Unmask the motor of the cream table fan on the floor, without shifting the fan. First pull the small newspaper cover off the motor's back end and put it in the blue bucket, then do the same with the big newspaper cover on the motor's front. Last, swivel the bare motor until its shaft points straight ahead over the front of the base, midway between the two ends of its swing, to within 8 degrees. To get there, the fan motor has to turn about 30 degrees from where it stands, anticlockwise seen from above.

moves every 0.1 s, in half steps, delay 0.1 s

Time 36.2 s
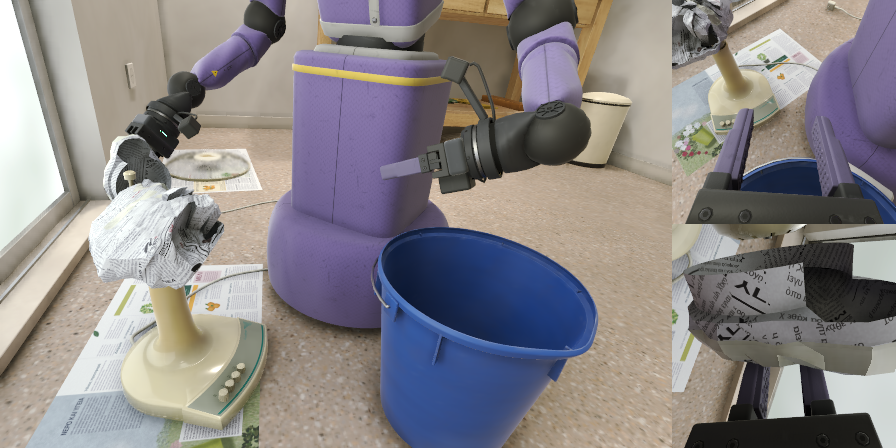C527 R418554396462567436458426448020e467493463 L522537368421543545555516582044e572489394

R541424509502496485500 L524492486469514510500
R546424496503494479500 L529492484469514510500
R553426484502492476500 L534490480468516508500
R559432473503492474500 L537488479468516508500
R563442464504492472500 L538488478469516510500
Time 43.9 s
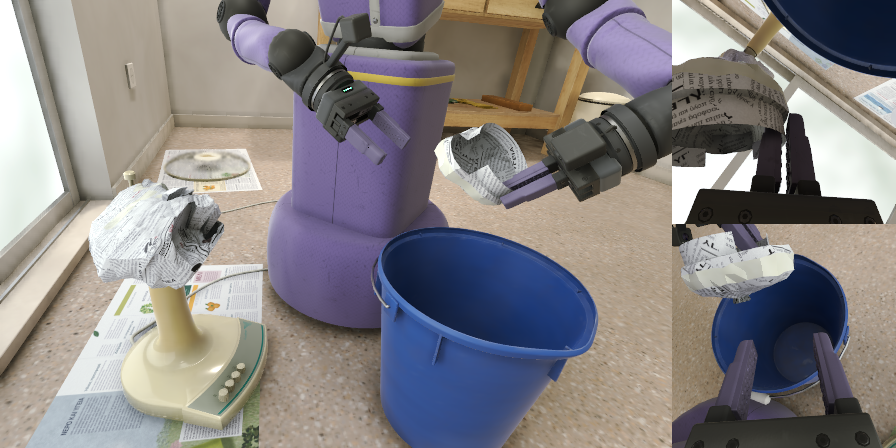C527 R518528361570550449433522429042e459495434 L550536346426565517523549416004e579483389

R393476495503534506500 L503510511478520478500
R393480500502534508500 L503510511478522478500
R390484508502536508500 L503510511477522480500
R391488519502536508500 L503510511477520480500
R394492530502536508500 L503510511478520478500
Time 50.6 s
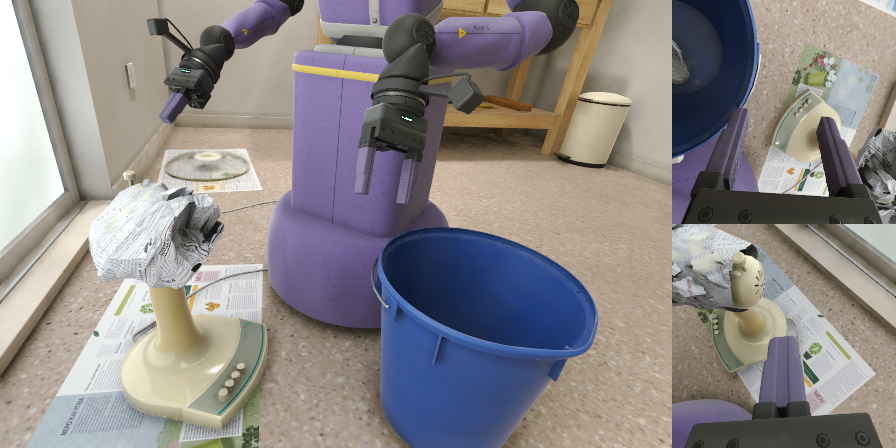C527 R430535410469563429408500540000e472480486 L515540352489589455409472468052e571490397

L395480508493532496500
L395478508493532496500
L397478509493532496500
L396480510493532496500
L395482512493532496500
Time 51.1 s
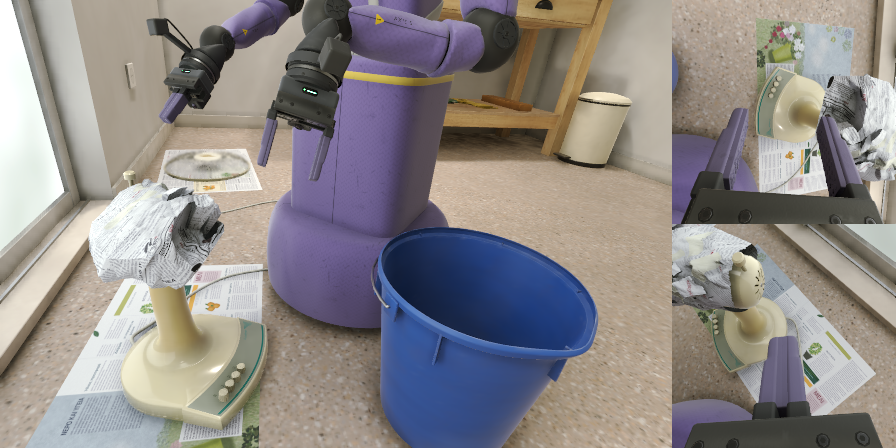C527 R430535410469563429408500540000e472480486 L486535355480587454403476498052e550496390

L401492521493532496500
L413508532493532496500
L431516533495526497500
L452516528497520498500
L473510519498512499500
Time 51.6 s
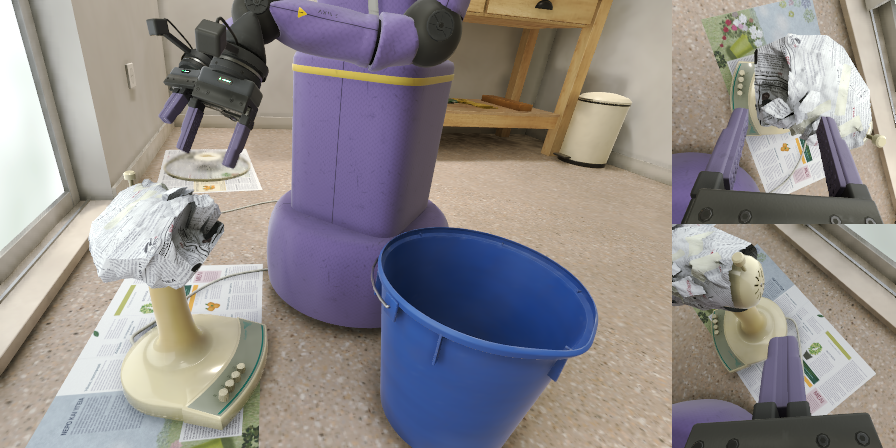C527 R430535410469563429408501540000e472480486 L461535362472585456405482527052e531494388

hold
L499500502
hold
hold
L497508494
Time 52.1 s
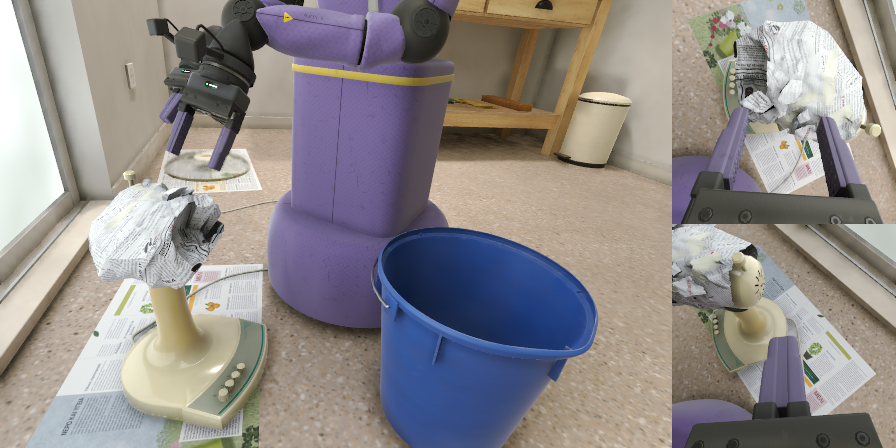C527 R430535410469563429408501540000e472480486 L458537364470585457407483532052e528494388

L492520486499500502500
L491524483
L492524482
L491524483
L492522486
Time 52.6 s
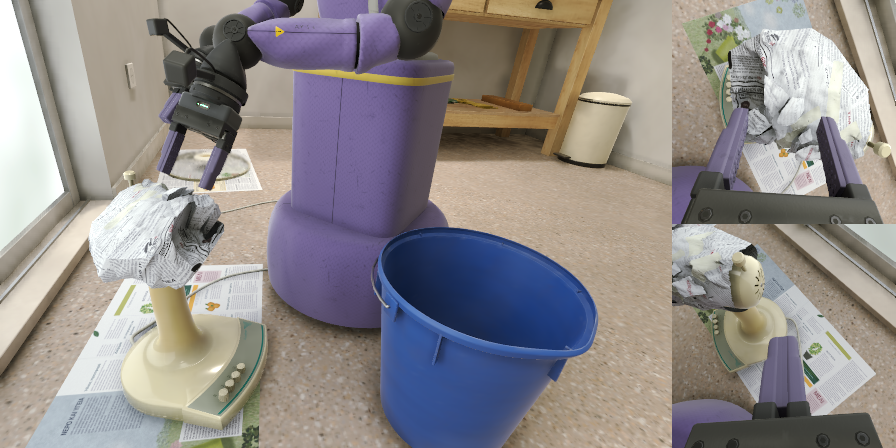C527 R430535410469563429408501540000e472480486 L455543360469585457407483532052e525493387

L492522489
L492522489
L498514492
hold
hold
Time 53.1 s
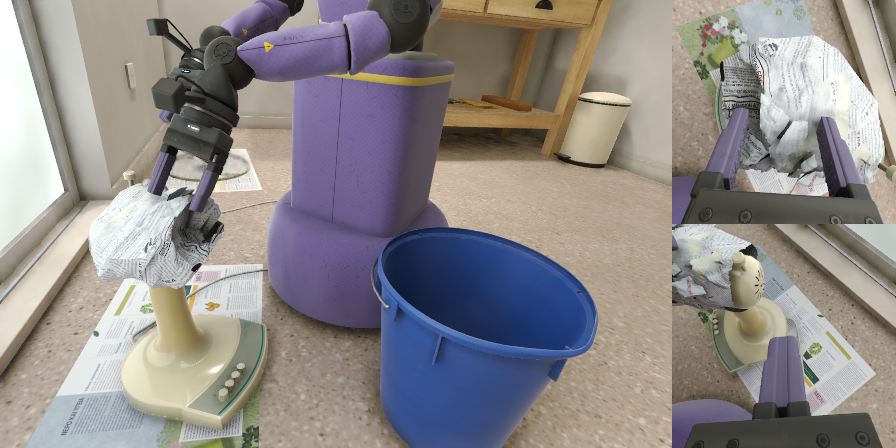C527 R430535410469563429408501540000e472480486 L453549357469585457407482532052e521491386

hold
L500498500500500500460
L500498500500500500460
L502498501500500500460
L502498501500500500460
L503502499500500500490
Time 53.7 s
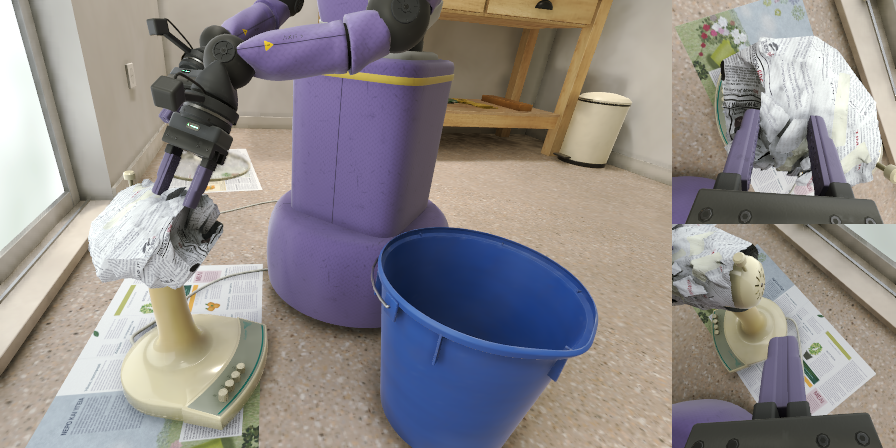C527 R430535410469563429408501540000e472479486 L453548357469585457407482532034e521491386

L502502501500502500490
L502500501500502500490
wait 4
L512500495
L521500487
L534502476
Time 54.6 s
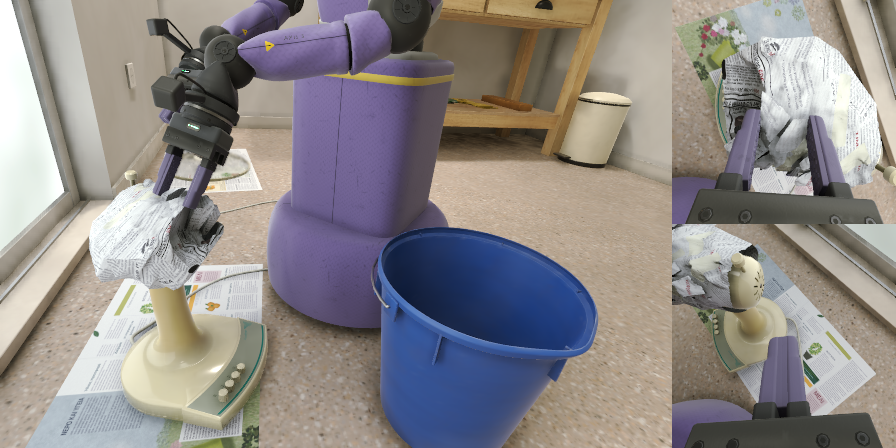C527 R430535410469563429408501540000e472480486 L453548357468585457407482532034e522491386

L541498468
L545498465
L545498465
L545498465
L542498466e531500490
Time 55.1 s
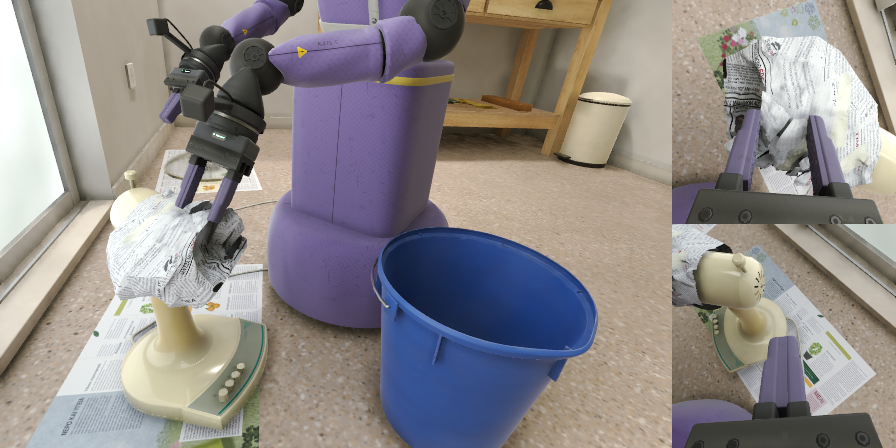C527 R430535410469563429408501540000e472479486 L464548348469585457407482533034e532493381

L537498470
L529498477
L516498488
hold
hold
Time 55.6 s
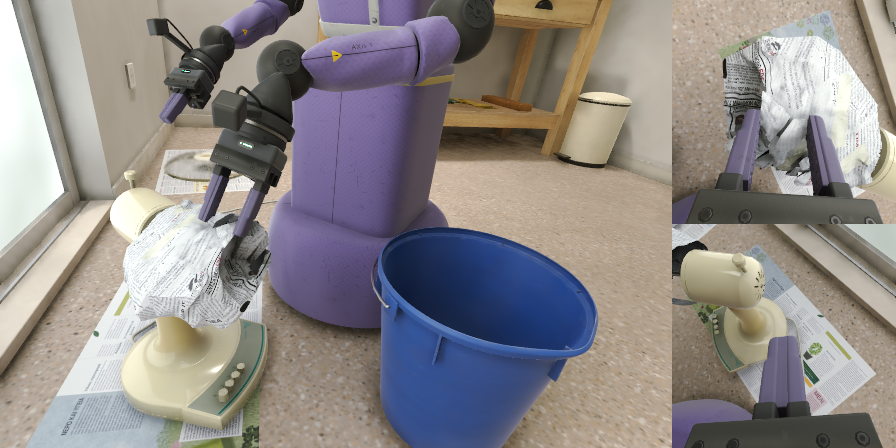C527 R430535410469563429408501540000e472479486 L472548341469585457407482532034e539493379

L519488495
L537478486
L554468482500498500500
L567458482501494498500
L578448491507488495500
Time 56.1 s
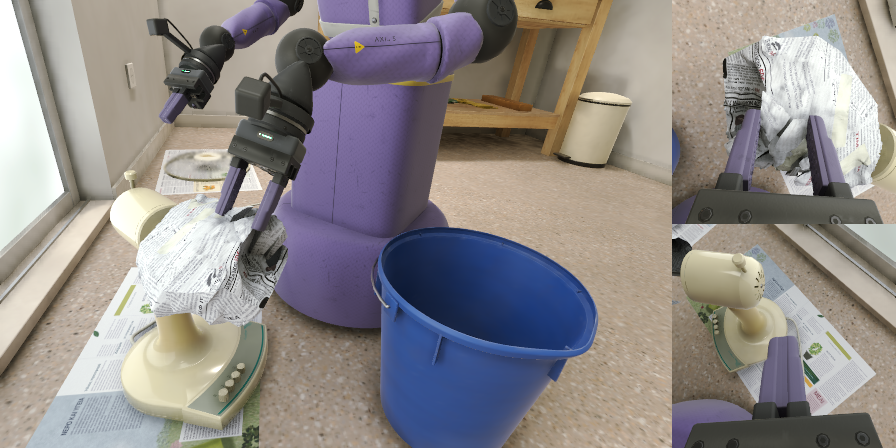C527 R430535410469563429408501540000e472479486 L480544339469585457407482532034e546492377

L587444500511482492500
L593450506511480492500
L598458509512480491500
L602472511512478491500
L606486516514478492500
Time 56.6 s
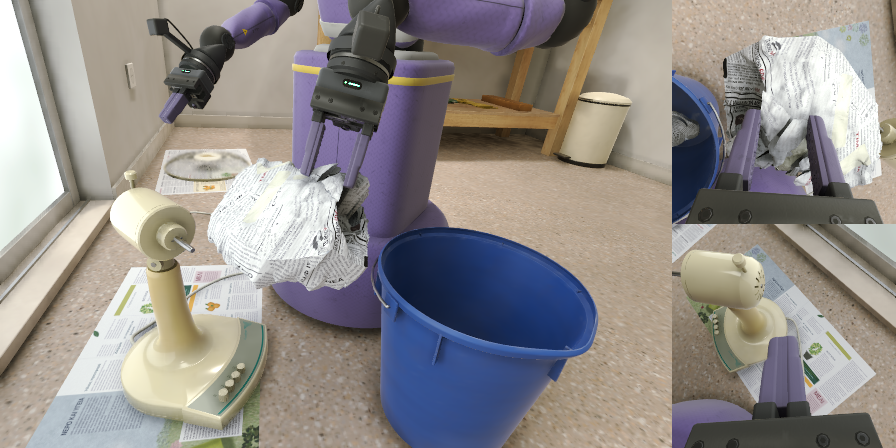C527 R430535410469563429408501540000e472479486 L504530339480590461402486516034e566485375

L607496518514478492500e570458514
L608504519512478491500e565452515
L608508519512478491500e562440512
L610508520513480489500
L609510522513480489500
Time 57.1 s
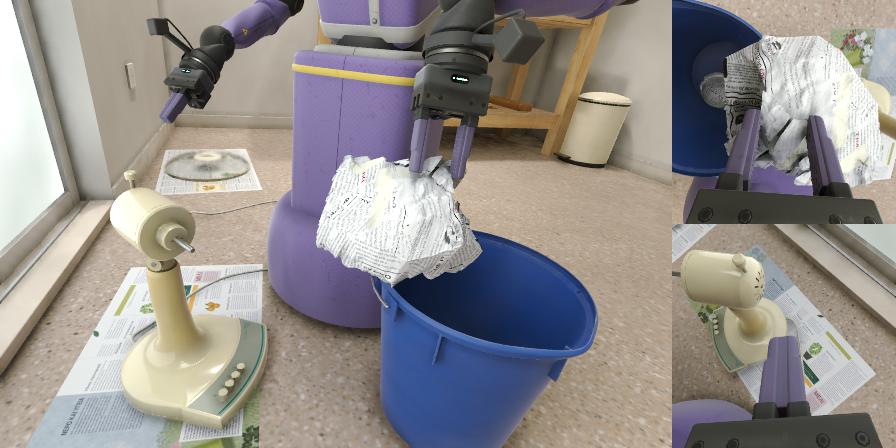C527 R430535410469563429408500540000e472480486 L532530344494595469400492495034e586471378

L606516520512478491500
L591534517511480492500
L575556514508486493500
L548578508505492496500
L520590505501496498500
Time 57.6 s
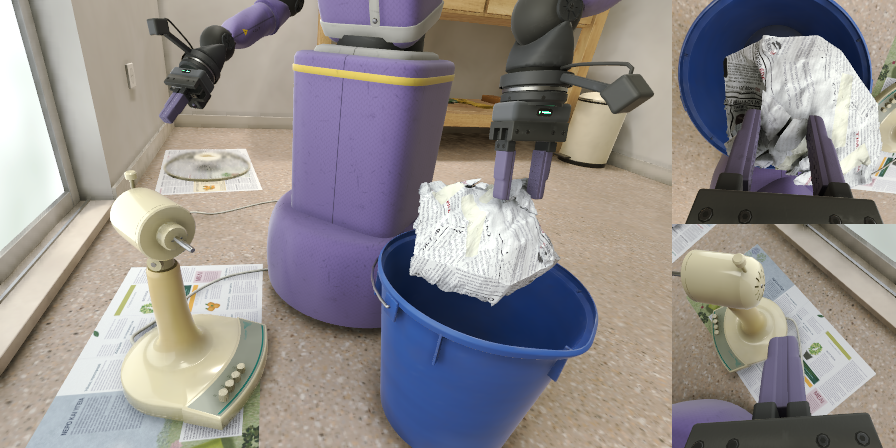C527 R430535410469563429408500540000e472480486 L558538348505598480402501478034e594457379

L503594502
L499594502
L498592503
L498588503
L497574501
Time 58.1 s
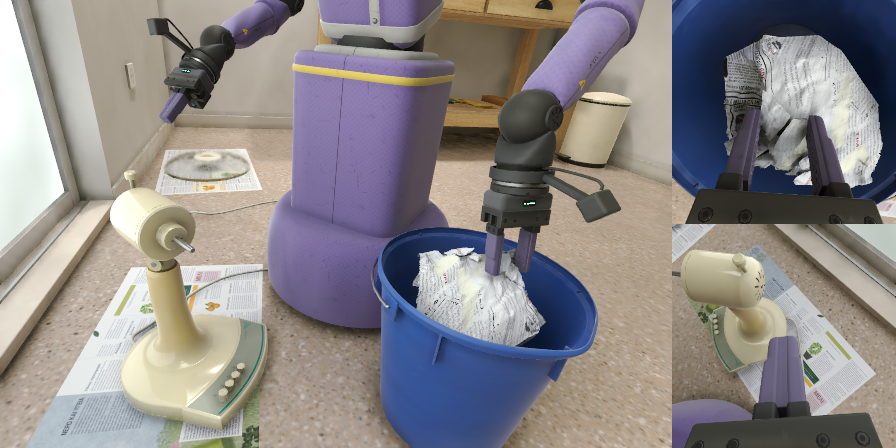C527 R430535410469563429408500540000e472480486 L560564349506598481403502476034e584477386

L497560501
L499554502
L499552502
L499550502
L499542502
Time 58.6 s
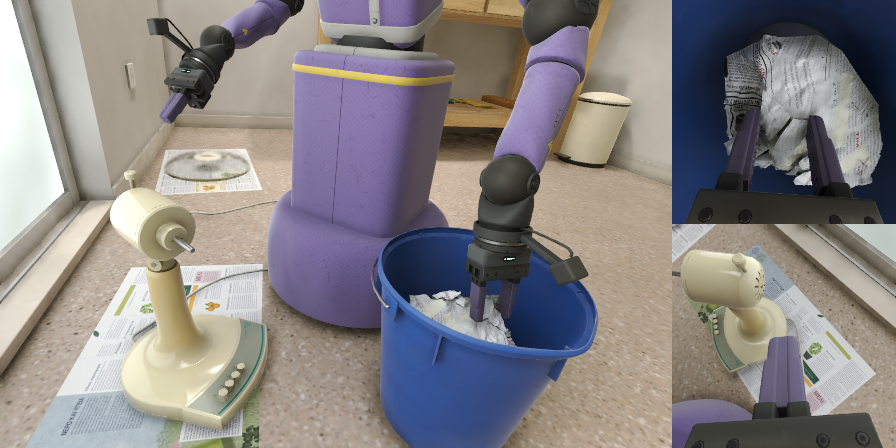C527 R430535410469563429408500540000e472480486 L560582349506598480403501476034e570488385

L500520500
hold
L502498501
hold
hold
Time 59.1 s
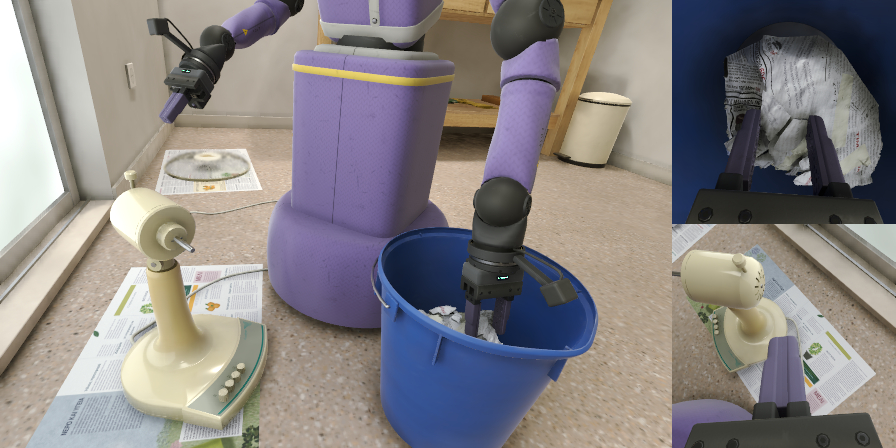C527 R430535410469563429408500540000e472480486 L560588349506598480403502477034e561491382

hold
hold
L499498502
L496498503
hold
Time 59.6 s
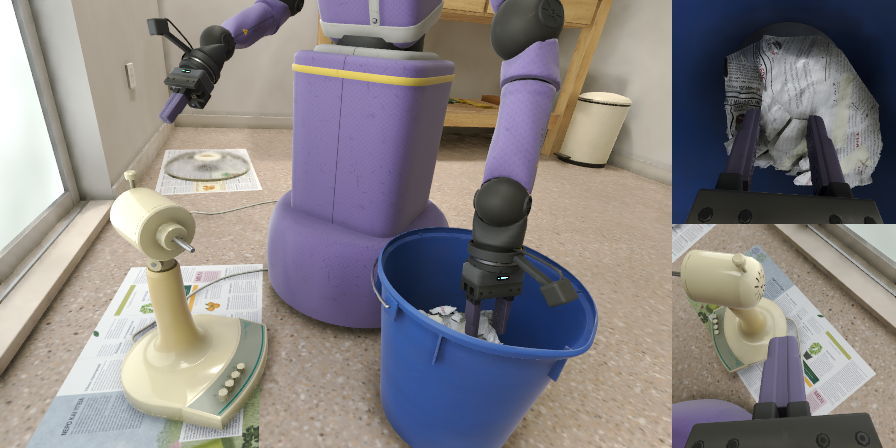C527 R430535410469563429408500540000e472480486 L560588349506598480403502477034e561491382

hold
hold
L502498501500500500520
hold
hold
hold
